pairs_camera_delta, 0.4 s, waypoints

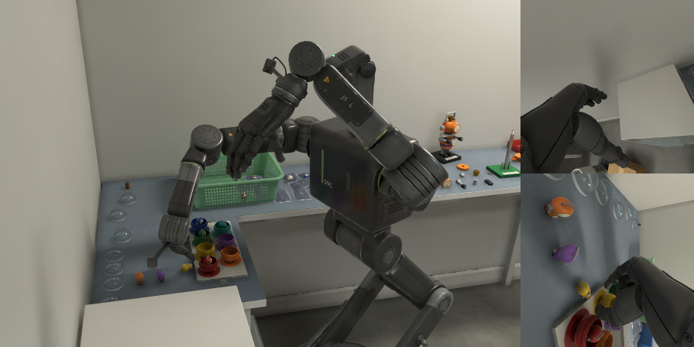R -219 242 1602, 45 58 68, -69 -26 67, 19, tips 15 23 124, 16 70 125, 6 44 74, -10 40 66, -21 39 60. L -8 -21 1080, 0 91 42, 84 -23 49, 96, tips 15 12 123, 21 -106 124, 4 -106 125, -13 -107 122, -28 -104 102. Base. Camera 952, 0 -91 -42

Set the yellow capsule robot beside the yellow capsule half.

R: position x=-1 y=+8 z=+3 rotation rx=+4.7 ry=+8.4 rz=+2.1 grip=+1 thumb thumb_x=+0 thumb_y=+0 thumb_z=+0 index index_x=+0 index_y=+0 index_z=+0 middle middle_x=+0 middle_y=+0 middle_z=+0 ring ring_x=+0 ring_y=+0 ring_z=+0 little little_x=+0 little_y=+0 little_z=+0 | L: position x=+0 y=+0 z=+0 | base forward=+0 left=+0 turn_left=+0.0
